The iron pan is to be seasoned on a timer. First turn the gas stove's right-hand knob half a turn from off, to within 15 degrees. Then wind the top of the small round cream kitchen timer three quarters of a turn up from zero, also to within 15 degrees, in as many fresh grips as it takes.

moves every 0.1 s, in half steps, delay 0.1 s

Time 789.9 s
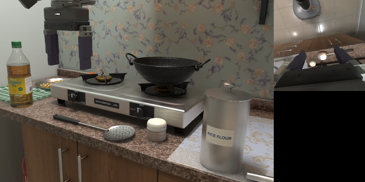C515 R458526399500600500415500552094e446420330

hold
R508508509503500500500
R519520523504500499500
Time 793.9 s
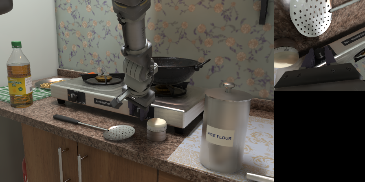C515 R500577456503582557419469550035e486471362

R502504496471500454500
R503502495467500446500
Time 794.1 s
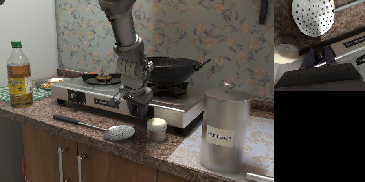C515 R501577455512585551416481551035e478469366

R505502496466498445500
R505502496465498443500
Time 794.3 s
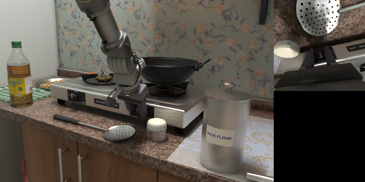C515 R501577455526586543415499553035e463468372

R505502496463498445500
R505500496463498445500
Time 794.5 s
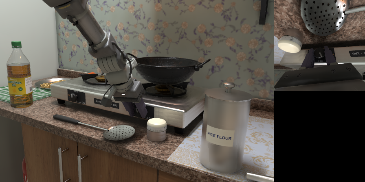C515 R501577455539585535417517553035e448472377

R505500496463498445500
R505500496463496445500
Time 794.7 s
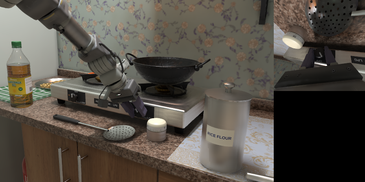C515 R502577455553581526421535550035e436479380

R505498496463496445500
R506498495463496445500
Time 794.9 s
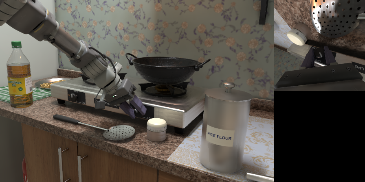C515 R502576455565574518428552546035e427488381

R506498495463496445500
R506498495463496445500
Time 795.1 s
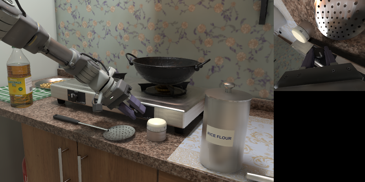C515 R502576455576564511438567540035e423497382

R505496496463496445500
R505496496467498452500
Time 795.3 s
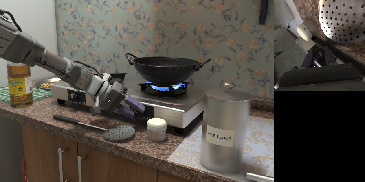C515 R502576454585552506449580533035e421506381

R505496496471498459500
R505498496478498471500
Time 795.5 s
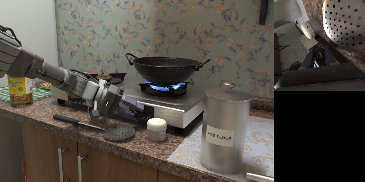C515 R502576454592540502461588526035e422515381

R505498496485498479516
hold
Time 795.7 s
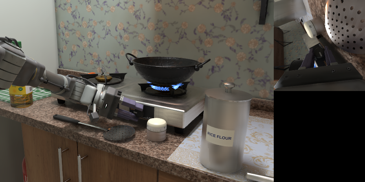C515 R502576454595532500469593521035e424521380

hold
R503500497
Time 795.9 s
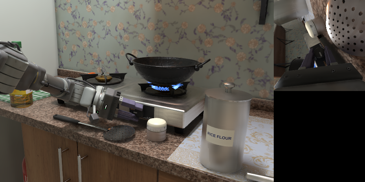C515 R502576454596529500471594519035e426523380

hold
hold
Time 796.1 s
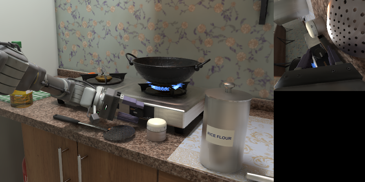C515 R503575454596529500472594518051e426524380

R500500500500500503500
R500500500507500515500
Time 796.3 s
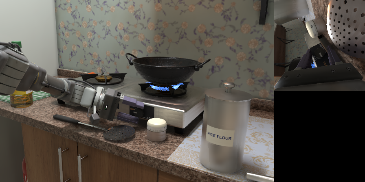C515 R503576454596529500472594518051e426524380

R500500500518500530500
R500502500529500546500
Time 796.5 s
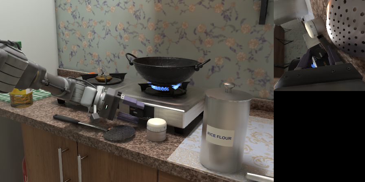C515 R503576454595533501468593520051e426523380

R497504500536500561500
R494504500543500569500
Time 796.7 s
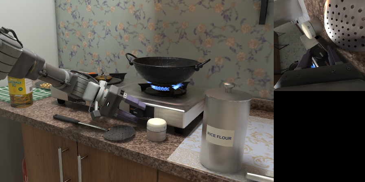C515 R503576454589545504456586527051e423516381

R494504500544500573500
R493504501545500574500
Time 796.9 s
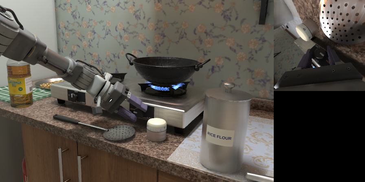C515 R503577454579561510440571537051e422505382

R493502501545500574500
R494502502545500574500
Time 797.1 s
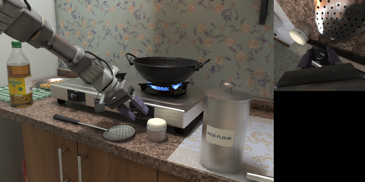C515 R502577454565574519427552545051e425493382

R493500504545500574500
R493498504547500576500
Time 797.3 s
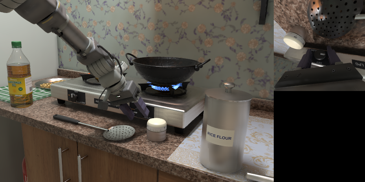C515 R502578454548583529419530550051e434481381

R494494505547500573500
R495488507542498564500
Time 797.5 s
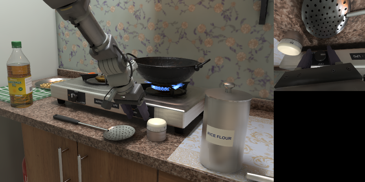C515 R501579454530587539415506553051e449473377

R498486507535498554500
R500488506527498540500
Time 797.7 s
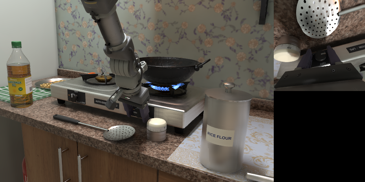C515 R500578455515586549416485552051e467469371

R501492504519500528460
R503496503510500518460
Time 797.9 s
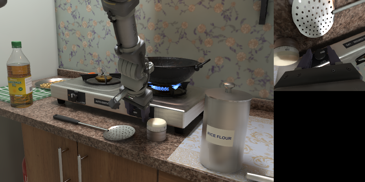C515 R500577455506583556418472550051e480469365

R501500502505500509460
R502500499501498504460
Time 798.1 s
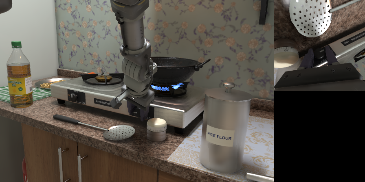C515 R500577455502582558420467550035e485470362

hold
hold
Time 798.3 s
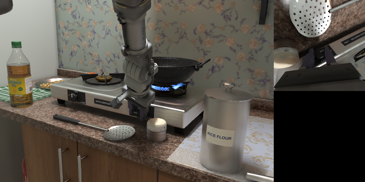C515 R500577455501582558420466549035e487471361

R502500499500500500500
R502502499494500490500
R502502499487500479500
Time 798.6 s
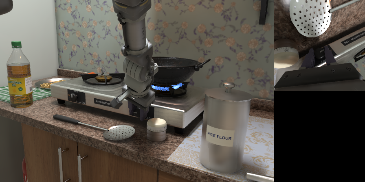C515 R500577455501582558420466549035e487471361

R503504497477500464500
R505504496470500452500
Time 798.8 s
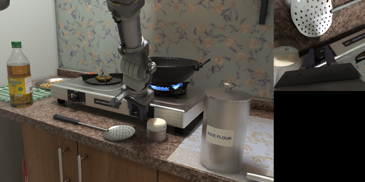C515 R500577455507584555418473551035e483470363

R505504496467498446500
R505504496465498443500
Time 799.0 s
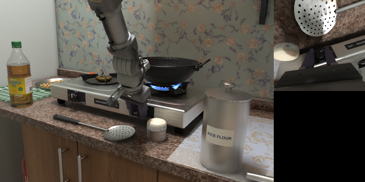C515 R501577455519586547416489553035e470468369

R505502496465498443500
R505502496465498443500
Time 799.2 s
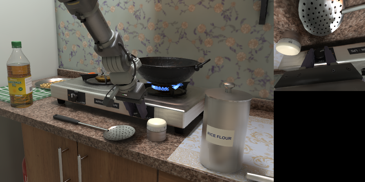C515 R501577455532586539416508553035e455470375

R505502496465496443500
R506502498463496445500
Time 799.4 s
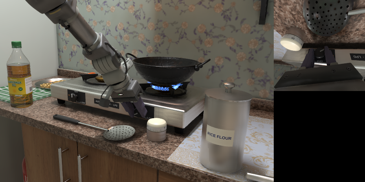C515 R501577455546583530419526552035e441476379

R507500496463496445500
R507500496463496445500
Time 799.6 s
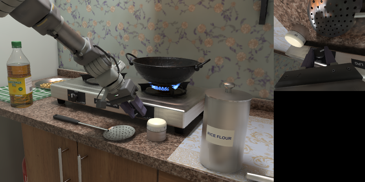C515 R502577455559577522424544548035e430484381

R507500496463496445500
R507498496463496445500
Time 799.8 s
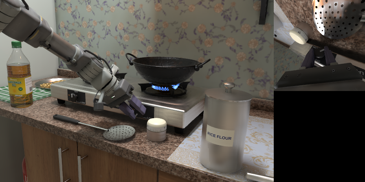C515 R502576454571569515433560543035e424493382

R507498496463496445500
R507498496463496445500
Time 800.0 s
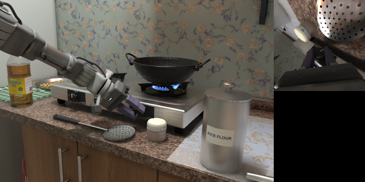C515 R502576454581558509443574537035e421502382

R506498498466498450500
R506498498471498459500
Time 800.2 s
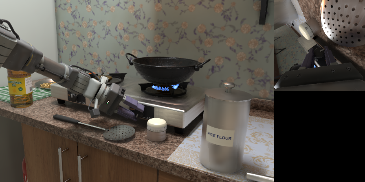C515 R502576454589545504456585529035e420511381

R505498496478498471500
R505500496484498482500
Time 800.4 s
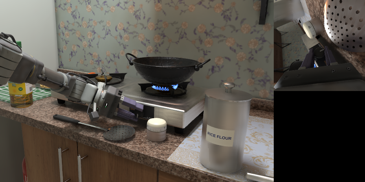C515 R502576454594535501466591523035e423519380

hold
R503500497493498495500
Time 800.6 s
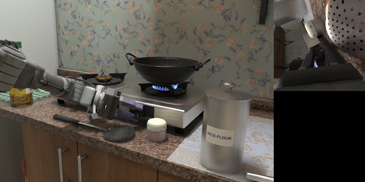C515 R502576454595530500470593520035e425522380

hold
hold
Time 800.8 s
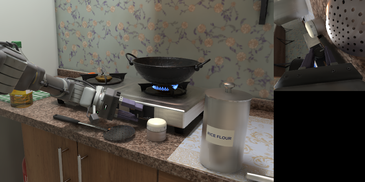C515 R502576454596529500471594520035e425524380

R503500497496500498516
hold
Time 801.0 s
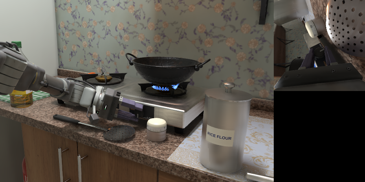C515 R502576454596529500471594519035e425524380

hold
hold
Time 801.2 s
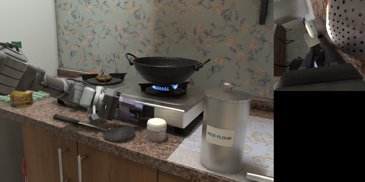C515 R502576454596529500472594519035e426524380

hold
R502500499
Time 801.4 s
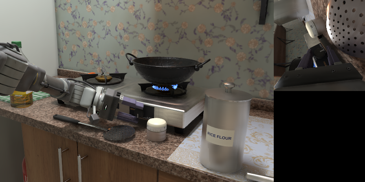C515 R503576454596529500472594519051e426524380

R497498500498498501500
R486490496496496501500
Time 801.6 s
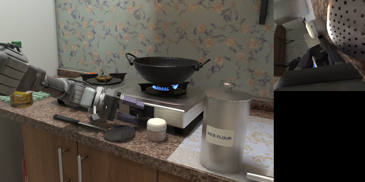C515 R503576454596529500472594518051e426524380

R474480494491488505500
R474470491478470511500
